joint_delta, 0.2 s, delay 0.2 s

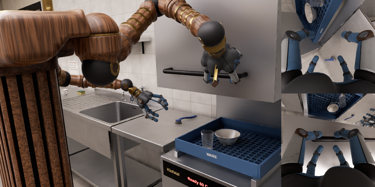R joints -19 120 89 140 105 110 -3, 540 -434 504, 77 29 -57, 13 80 58, 61, tips 0 -41 179, 40 0 178, 0 40 178, -40 0 178. L joints 61 73 -104 108 68 -34 47, 756 150 183, 49 -56 -66, -84 -12 -52, 119, tips 0 69 179, 70 0 179, 0 -69 179, -69 0 179. Torso joints 504. Camera -389 -980 679, 64 74 -22, 74 -67 -7

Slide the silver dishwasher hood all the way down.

R474482543489566465529498t500503500i498500501m500498501r502500501 L502501501502498497503501t500500500i500500500m500500500r500500500
